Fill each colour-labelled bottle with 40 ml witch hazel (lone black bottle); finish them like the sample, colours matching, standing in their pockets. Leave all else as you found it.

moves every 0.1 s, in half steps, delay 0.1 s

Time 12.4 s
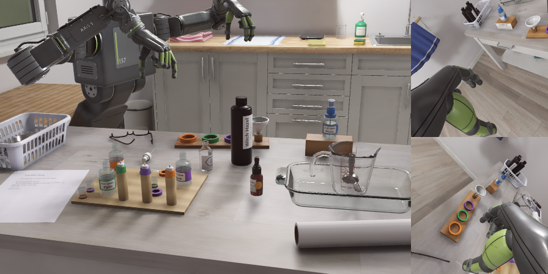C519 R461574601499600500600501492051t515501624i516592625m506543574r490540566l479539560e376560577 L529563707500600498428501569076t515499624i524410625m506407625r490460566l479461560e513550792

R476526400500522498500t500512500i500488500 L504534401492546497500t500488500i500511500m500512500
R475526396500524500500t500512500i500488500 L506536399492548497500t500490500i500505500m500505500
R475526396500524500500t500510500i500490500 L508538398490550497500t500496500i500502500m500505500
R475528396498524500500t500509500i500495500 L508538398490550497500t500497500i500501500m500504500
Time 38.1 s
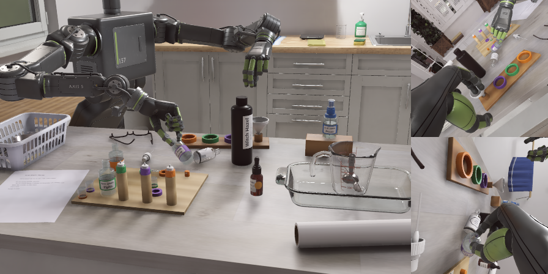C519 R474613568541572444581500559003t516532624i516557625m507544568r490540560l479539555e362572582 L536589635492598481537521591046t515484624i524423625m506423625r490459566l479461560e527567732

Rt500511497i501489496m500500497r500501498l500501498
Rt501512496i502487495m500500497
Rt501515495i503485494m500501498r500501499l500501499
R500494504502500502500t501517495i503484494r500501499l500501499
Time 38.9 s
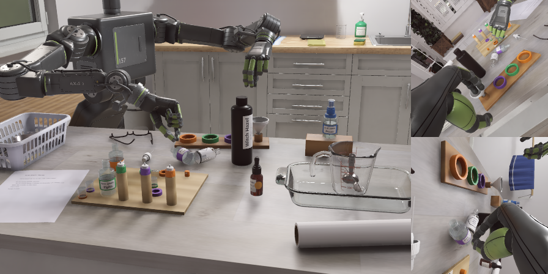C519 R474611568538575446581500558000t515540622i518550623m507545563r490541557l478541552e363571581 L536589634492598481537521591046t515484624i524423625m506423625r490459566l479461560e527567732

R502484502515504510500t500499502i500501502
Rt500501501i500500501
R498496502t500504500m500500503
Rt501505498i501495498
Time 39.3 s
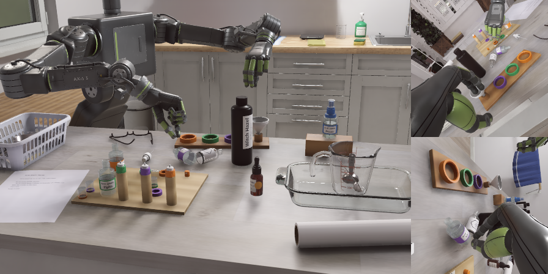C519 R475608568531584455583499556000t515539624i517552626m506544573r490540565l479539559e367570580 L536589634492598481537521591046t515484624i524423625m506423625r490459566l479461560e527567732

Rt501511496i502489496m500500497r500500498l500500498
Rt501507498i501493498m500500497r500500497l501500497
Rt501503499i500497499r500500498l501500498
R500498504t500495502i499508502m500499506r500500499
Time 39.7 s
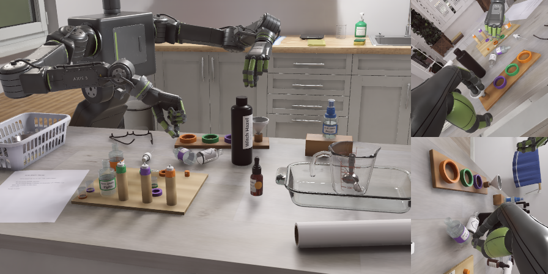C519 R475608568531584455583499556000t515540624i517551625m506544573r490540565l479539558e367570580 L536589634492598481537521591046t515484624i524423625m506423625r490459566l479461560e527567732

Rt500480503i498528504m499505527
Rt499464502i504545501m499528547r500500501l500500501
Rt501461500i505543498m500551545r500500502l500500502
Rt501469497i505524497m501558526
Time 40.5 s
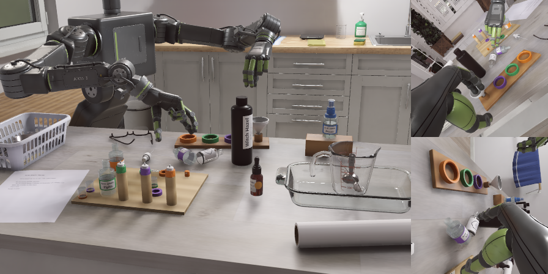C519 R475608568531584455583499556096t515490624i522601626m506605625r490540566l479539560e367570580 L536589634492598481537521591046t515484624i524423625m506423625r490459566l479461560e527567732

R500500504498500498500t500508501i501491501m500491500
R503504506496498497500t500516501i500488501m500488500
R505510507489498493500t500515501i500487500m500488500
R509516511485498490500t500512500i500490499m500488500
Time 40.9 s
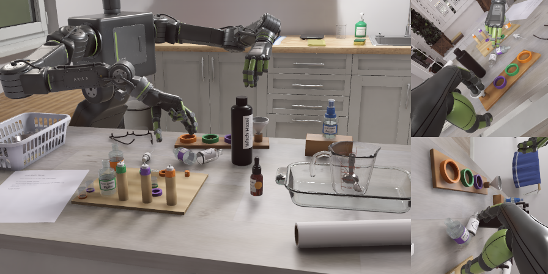C519 R475609568532583454583499556087t515496624i524596626m506599625r490540566l479539560e367570580 L536589634492598481537521591046t515484624i524423625m506423625r490459566l479461560e527567732

R510518513482496488500i500490500m500488500
R510516513482496488500t500506500i500494500m500495500
R507510509487496492500i500496500m500496500
R505506507493498495500t500506500l500500499
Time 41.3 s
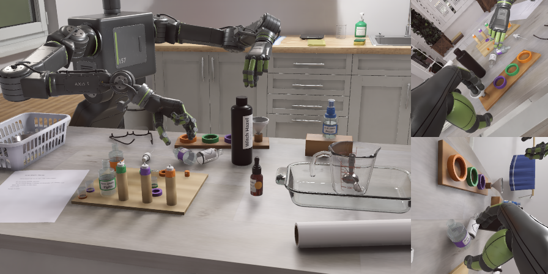C519 R478613569539574445581500558062t515508624i523585625m506585625r490540566l479539560e366572581 L536589634492598481537521591046t515484624i524423625m506423625r490459566l479461560e527567732

R501502506498500496500t499500500m500499500l499500500
R500498504t499500500m500499500l499500500
Rt500499500l500500501
Rl501500500
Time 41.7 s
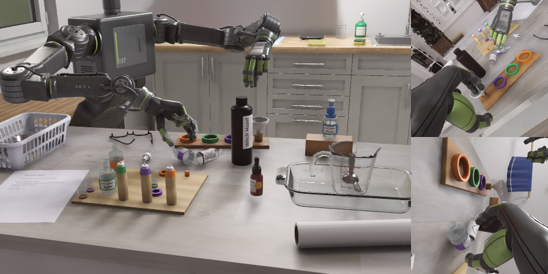C519 R478614570542571443581499559058t515510624i523583625m506584625r490540566l478539560e365573581 L536589634492598481537521591046t515484624i524423625m506423625r490459566l479461560e527567732

R498498502i500499500
R498506502t500505500i500497500m500497500r500500499l500500499
R498516502t500501500i500499500m500499500r499500500
R500524504m500499500
R500528504
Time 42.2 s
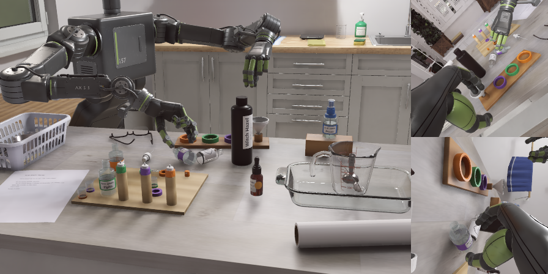C519 R478615570542571443581499559053t515513624i523581625m506582625r490540566l479539559e365574581 L536589634492598481537521591046t515484624i524423625m506423625r490459566l479461560e527567732

R498528502
R498524502t500499500l501500500
R500518504
R500514504
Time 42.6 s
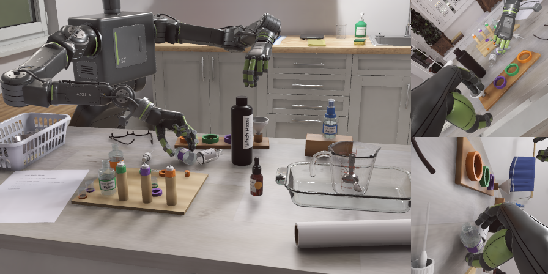C519 R478621570542571443581500559055t515512624i523582625m506582625r490540566l478539559e366576582 L536589634492598481537521591046t515484624i524423625m506423625r490459566l479461560e527567732

R498508502
hold
hold
hold
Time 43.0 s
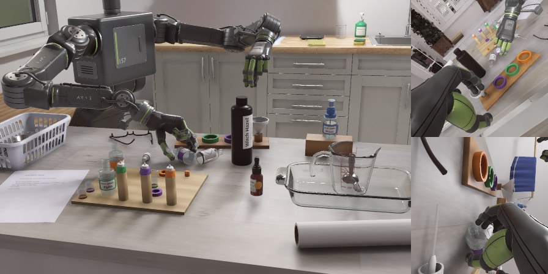C519 R478624570542571443581500559055t515511624i523582625m506582625r490540566l479539559e366577582 L536589634492598481537521591046t515484624i524423625m506423625r490459566l479461560e527567732

hold
Rt500505500i500495500m500495500
R500496502498498500500
Rt500505500i500495500m500495500
Rt500504500i500495500m500495500
R498498502500498500500t500504500m500495500
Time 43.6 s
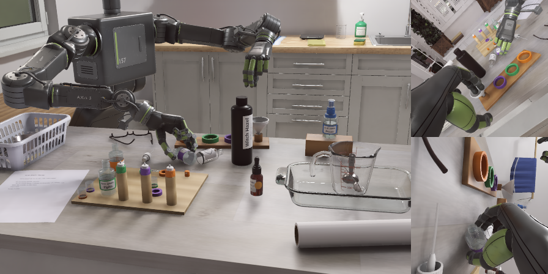C519 R478624570542571443580500559046t515516624i523577625m506578625r490540566l479539559e366577582 L536589634492598481537521591046t515484624i524423625m506423625r490459566l479461560e527567732

Rt500504500i500496500m500495500
Rt500504500i500496500m500495500
Rt500504500i500496500m500495500
R500496502500498500500t500504500i500496500m500494500
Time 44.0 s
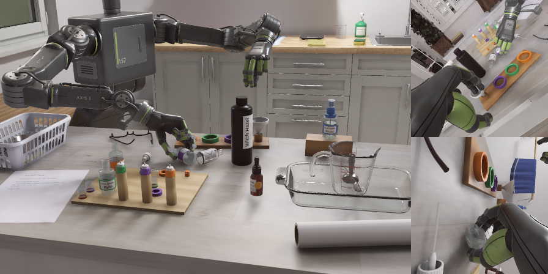C519 R478624570542571443580500560037t515520624i523572625m506572626r490540566l479539559e366577582 L536589634492598481537521591046t515484624i524423625m506423625r490459566l479461560e527567732

Rt500499500i500499500m500500499
R498488502t500509498i500497499m500496498r500500499
R499476504500502500500t501519496i499494499m500492497r500500497l500500498
R500460504t502525493i499490497m500489496
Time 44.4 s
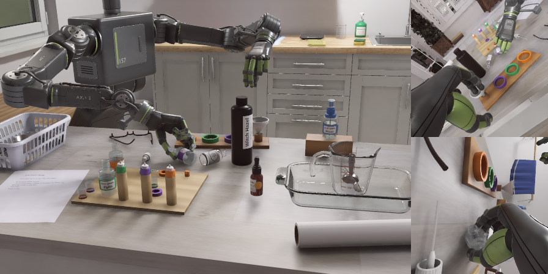C519 R478623570543571444579500561035t515520625i524570625m506570625r490540566l479539559e366576582 L536589634492598481537521591046t515484624i524423625m506423625r490459566l479461560e527567732

R500450504500502500500t502523494r500500497l501500497
R500454504500502500500i499488497m499487496r500500497
R498468502500502500500l501501498
Rr500500497l500500498
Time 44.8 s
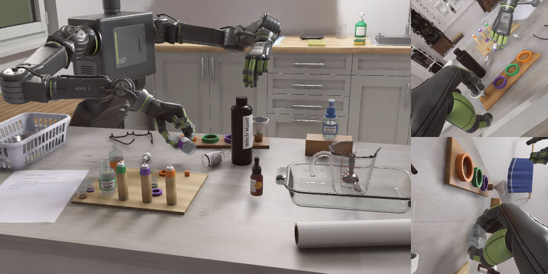C519 R478615570542571443580500559031t515523624i524570625m506570625r490540562l479539556e365574581 L536589634492598481537521591046t515484624i524423625m506423625r490459566l479461560e527567732

hold
R500496502t501523494m500488496r500501497l500500498
hold
R500496504500502500500r500501498l501501498
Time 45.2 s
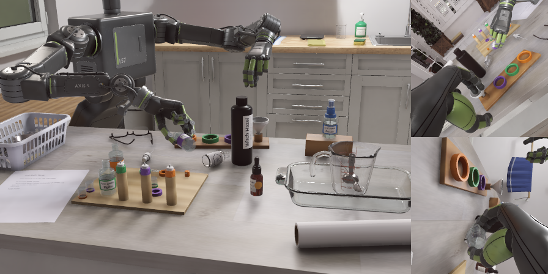C519 R478613570542571443581500559031t516523624i524569625m506569625r490540560l479539554e365573581 L536589634492598481537521591046t515484624i524423625m506423625r490459566l479461560e527567732

R503494508504506500500
R509488511512510499500r500501498l500501498
R518480514522518497500
R526472519532526494500
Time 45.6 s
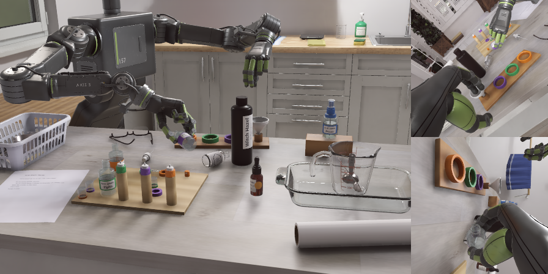C519 R479612571540573445583497556031t515523624i524569625m506569625r490541557l479541552e366574581 L536589634492598481537521591046t515484624i524423625m506423625r490459566l479461560e527567732

R531468522537532493500r500502499l500501499
R533470524542534495500
R533472524544536495500
R533474524544536495500
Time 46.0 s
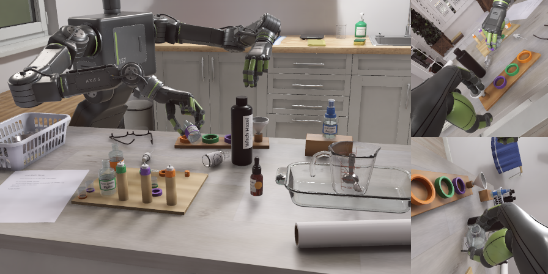C519 R486607575532585459593481533031t515523624i524569625m506569625r490543556l478542551e374577580 L536589634492598481537521591046t515484624i524423625m506423625r490459566l479461560e527567732

R538474528543536493500e548512500
R544476533543536493500
R545482535543534493500
R544490533544534495500
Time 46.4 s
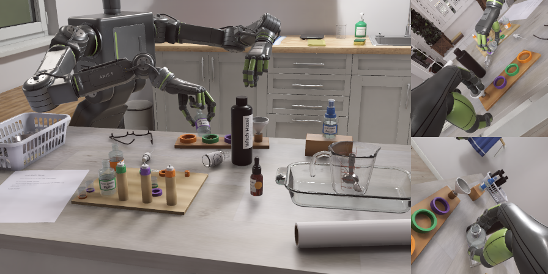C519 R494602582528594481596471498031t515523624i524569625m506569625r490543556l478542550e384580580 L536589634492598481537521591046t515484624i524423625m506423625r490459566l479461560e527567732

R545498535544536495500
R545502535543536493500
R540506533541536493500
R538510530542536495500
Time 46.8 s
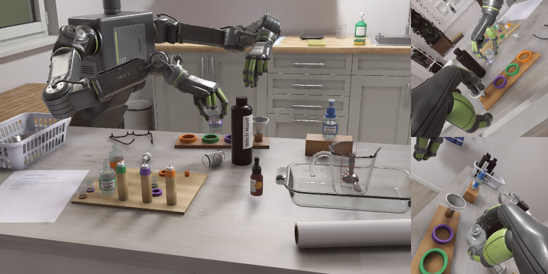C519 R504602590531595505589472464031t515523624i524569625m506569625r490543556l478542550e395586583 L536589635492598481537521591046t515484624i524423625m506423625r490459566l479461560e527567732

R536512528544536495500
R534512528543534493500
R529514527539532493500
R527512523536530496500
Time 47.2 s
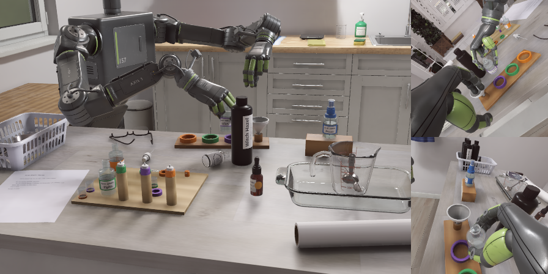C519 R513605597540588526574486435031t515523624i524569625m506569625r490543556l478542550e404594589 L536589635492598481537521591046t515484624i524423625m506423625r490459566l479461560e527567732

R520510518528522497500
R512506513516514496500e513508508
R503502506508508499500e506500501
R498496502502502500500
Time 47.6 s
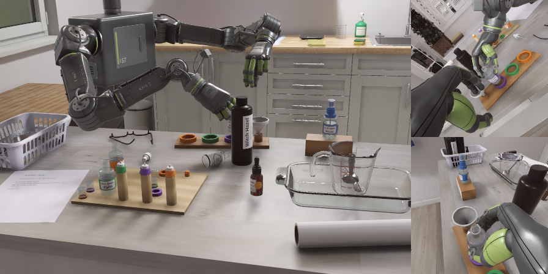C519 R518608601548580536562498421031t515523624i524569625m506569625r490543556l478542550e409598593 L536589635492598481537521591046t515484624i524423625m506423625r490459566l479461560e527567732

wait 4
R498498500
hold
R496498500
hold
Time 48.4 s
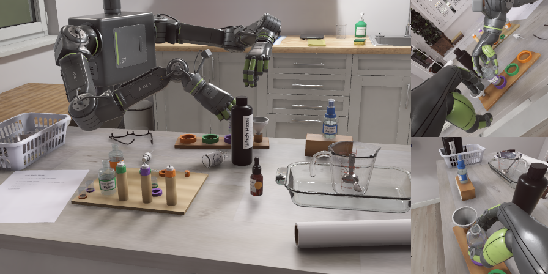C519 R518607601548580536561499421031t515523624i524569625m506569625r490543556l478542550e409598593 L536589635492598481537521591046t515484624i524423625m506423625r490459566l479461560e527567732

hold
hold
R498500500
R494502499500500498500
R490504499501500496500
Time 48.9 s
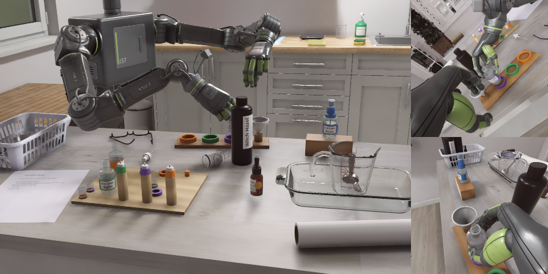C519 R518608601548580536561499421031t515523624i524569625m506569625r490543556l478542550e408598593 L536589635492598481537521591046t515484624i524423625m506423625r490459566l479461560e527567732

R490506499501500496500
R492506499
R496502500500500498500
R498500502
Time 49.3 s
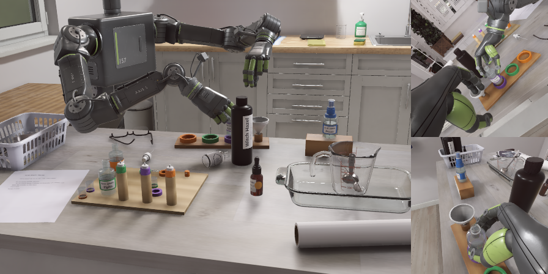C519 R516610600550579537561498421031t515523624i524569625m506569625r490543556l478542550e406600593 L536589635492598481537521591046t515484624i524423625m506423625r490459566l479461560e527567732

R498502502t503523494
R498504502
R498508500
R498508502
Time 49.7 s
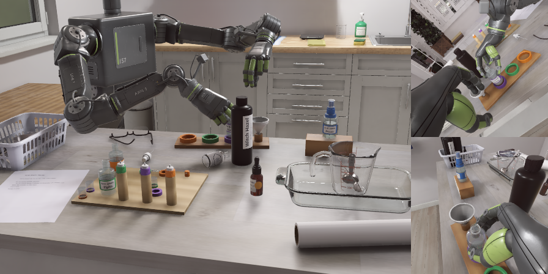C519 R516610600550578537561498421031t516523624i524569625m506569625r490543556l478542550e405600593 L536589635492598481537521591046t515484624i524423625m506423625r490459566l479461560e527567732

R498508502t502519495i498491498m500490496
R498508502t501516496i498492498m500491497
R498510500
R498510502
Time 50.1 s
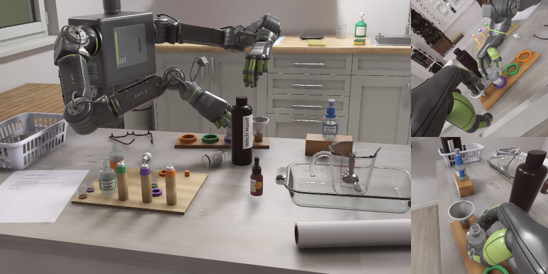C519 R516613600550578537561498421032t516522624i523570625m506569625r490543556l478542550e404601594 L536589635492598481537521591046t515484624i524423625m506423625r490459566l479461560e527567732

R498496502t501519496i499491498m500490497
hold
hold
hold
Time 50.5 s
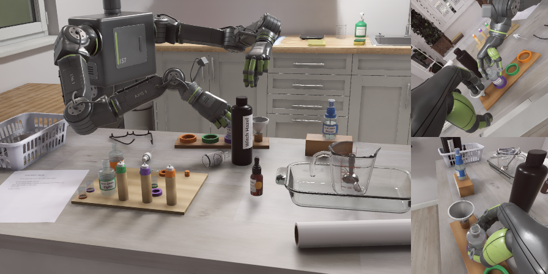C519 R516613600550578537561498421032t516522624i523569625m506569625r490543556l478542550e405601594 L536589635492598481537521591046t515484624i524423625m506423625r490459566l479461560e527567732

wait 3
R498500502
R498504502
R498508502
R498508502
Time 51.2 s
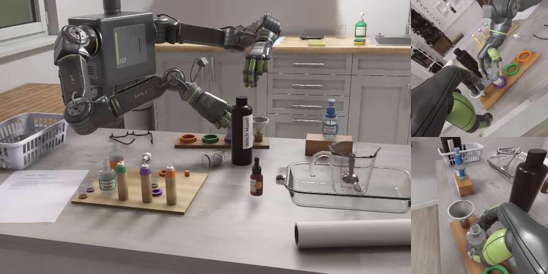C519 R516614600550578537561498421032t516522624i523570625m507569625r490543556l478542550e404602594 L536589635492598481537521591046t515484624i524423625m506423625r490459566l479461560e527567732

hold
hold
Rt500514497i500493499m500493498
R500498502500498500500t500505499i500498499m500497499
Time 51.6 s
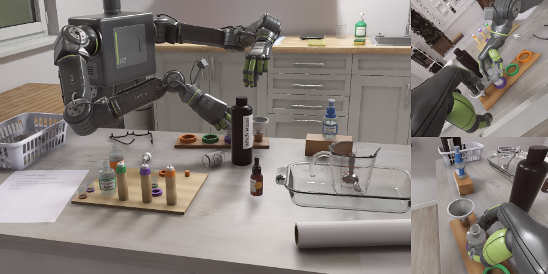C519 R516615600550578537561498421032t516522624i523569625m507569625r490543556l478542550e404602594 L536589635492598481537521591046t515484624i524423625m506423625r490459566l479461560e527567732

Rt500499500i500501500m500501500
Rt500497500i499503500m500503500
R498496502500498500500t500495500i499505500m500505500
Rt500490500i500512500m500512500r500498504l500498504
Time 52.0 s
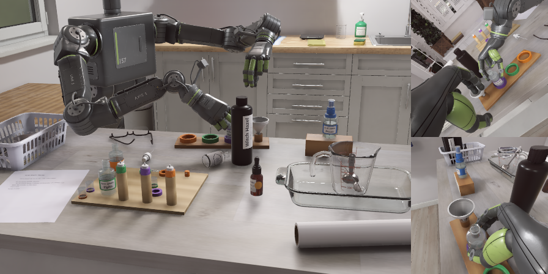C519 R517615600550578537562498422037t515520625i523572625m507572626r490543556l478542550e404602594 L536589635492598481537521591046t515484624i524423625m506423625r490459566l479461560e527567732

R498486500t500492500i501509500m500510500l500499503
R498474500t500496500m500506500r500498507l501498506
R498454500r500500504l501499502
R498442500r500500504l501498503
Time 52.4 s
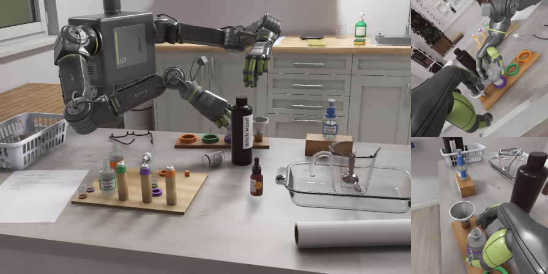C519 R517612600549578537562498422054t515512625i524581625m507582626r490541560l478540554e405601593 L536589635492598481537521591046t515484624i524423625m506423625r490459566l479461560e527567732

R494440497l501499503
R487450492r500500502
R478470483495500507500r500500502
R469492476490500513500
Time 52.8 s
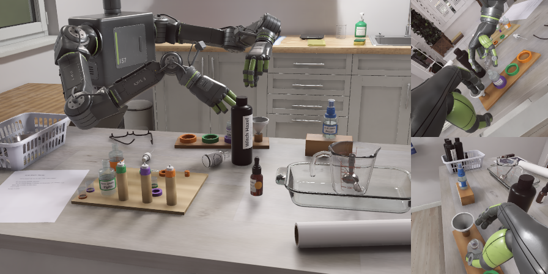C519 R515601599550578537562498422054t515512625i524581625m507582626r490541564l479538558e406596591 L536589635492598481537521591046t515484624i524423625m506423625r490459566l479461560e527567732

R455508463485500522500r500499501l500501501
R448518450481500526500
R454522433479502527500
R466526424479502527500e490470483
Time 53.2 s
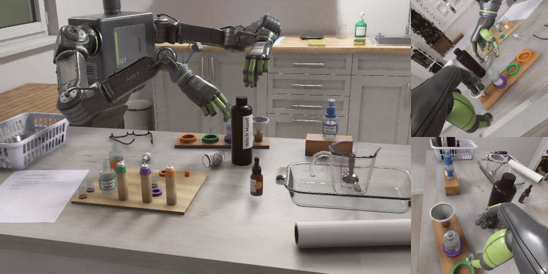C519 R505603589535590527562499422054t515512625i524581625m507582626r490540566l479539559e403591587 L536589635492598481537521591046t515484624i524423625m506423625r490459566l479461560e527567732

R483526424479500529500
R495522426477500529500
R502520431479502527500
R505516439483502522500
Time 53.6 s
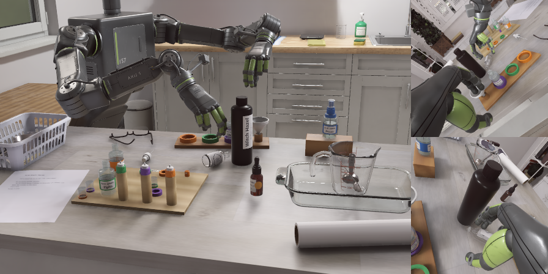C519 R501609571515598512562500421054t515512625i524581625m507582626r490540566l479539560e404585585 L536589634492598481537521591046t515484624i524423625m506423625r490459566l479461560e527567732

R505510455486500516500
R503506473491500509500
R501502488
R500498498498500500500
